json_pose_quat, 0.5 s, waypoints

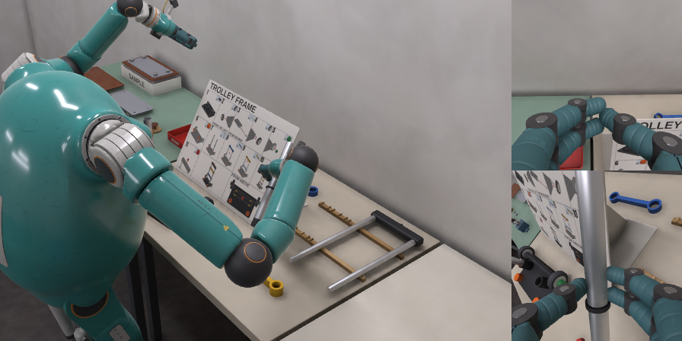R 430 -219 942, 28 70 -66, 60 -66 -45, 15, tips 0 -17 145, 12 16 147, -12 16 147. L 542 298 1139, 77 -9 -63, -11 -99 1, 0, tips 0 11 143, 12 1 145, -12 1 145. Base. Camera -503 -1274 1823, 54 66 -52, 77 -64 -1
{"right": {"position": [0.430, -0.219, 0.942], "rotation": [0.327, -0.876, -0.251, -0.252], "gripper": 0.015, "thumb": [0.000, -0.017, 0.145], "index": [0.012, 0.016, 0.147], "middle": [-0.012, 0.016, 0.147]}, "left": {"position": [0.542, 0.298, 1.139], "rotation": [0.027, 0.903, -0.049, 0.427], "gripper": 0.000, "thumb": [0.000, 0.011, 0.143], "index": [0.012, 0.001, 0.145], "middle": [-0.012, 0.001, 0.145]}, "base": [0.000, 0.000, 0.000]}

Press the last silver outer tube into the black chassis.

{"right": {"position": [0.383, -0.157, 0.960], "rotation": [0.403, -0.775, -0.350, -0.339], "gripper": 0.000, "thumb": [0.000, 0.004, 0.135], "index": [0.012, -0.001, 0.140], "middle": [-0.012, -0.001, 0.140]}, "left": {"thumb": [0.000, 0.002, 0.138], "index": [0.012, 0.008, 0.141], "middle": [-0.012, 0.008, 0.140]}}
